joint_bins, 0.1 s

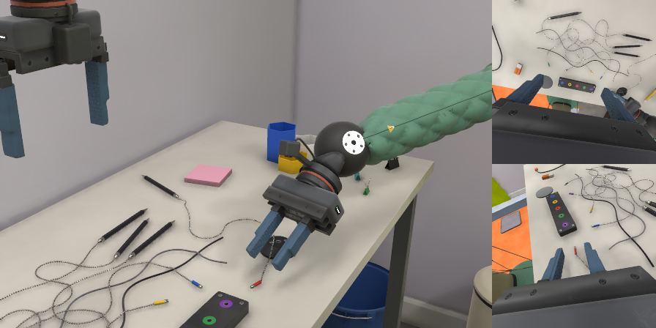R joints 117 76 -125 134 -58 30 -43, 575 -230 42, 19 81 -55, 97 -23 0, 39. L joints 115 31 -91 101 113 -96 72, 713 -4 277, 0 1 -100, 0 -100 -1, 110. Torso joints 462. Camera 242 400 482, 47 -80 -39, -86 -51 0

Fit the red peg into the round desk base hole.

128 127 127 129 125 126 131 90 128 128 128 128 128 128 128 255 128
